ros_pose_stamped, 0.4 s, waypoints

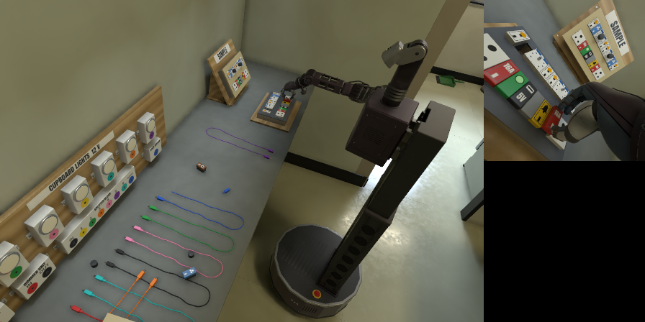R 580 -392 85, 6 -24 -97, 97 22 0, 27, tips 13 19 104, 20 59 105, 5 60 105, -9 34 55, -18 33 50. Base. Camera 4 1063 1026, 35 -63 -70, -82 -57 10
pose: {position: {x: 0.5798, y: -0.3925, z: 0.0855}, orientation: {x: 0.618, y: 0.776, z: -0.078, w: 0.098}}
gripper: {position: 0.0275}
thumb: {thumb_x: 0.0129, thumb_y: 0.0194, thumb_z: 0.1044}
index: {index_x: 0.0197, index_y: 0.0593, index_z: 0.1052}
middle: {middle_x: 0.0050, middle_y: 0.0596, middle_z: 0.1053}
ring: {ring_x: -0.0087, ring_y: 0.0340, ring_z: 0.0549}
little: {little_x: -0.0176, little_y: 0.0326, little_z: 0.0498}
base: {forward: 0.0000, left: 0.0000, turn_left: 0.000}

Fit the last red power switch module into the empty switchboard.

pose: {position: {x: 0.5807, y: -0.3944, z: 0.0830}, orientation: {x: 0.624, y: 0.782, z: 0.002, w: 0.009}}
gripper: {position: 0.0179}
thumb: {thumb_x: 0.0128, thumb_y: 0.0235, thumb_z: 0.1035}
index: {index_x: 0.0198, index_y: 0.0540, index_z: 0.1053}
middle: {middle_x: 0.0050, middle_y: 0.0542, middle_z: 0.1054}
ring: {ring_x: -0.0088, ring_y: 0.0341, ring_z: 0.0556}
little: {little_x: -0.0173, little_y: 0.0328, little_z: 0.0504}
base: {forward: 0.0001, left: 0.0002, turn_left: 0.000}
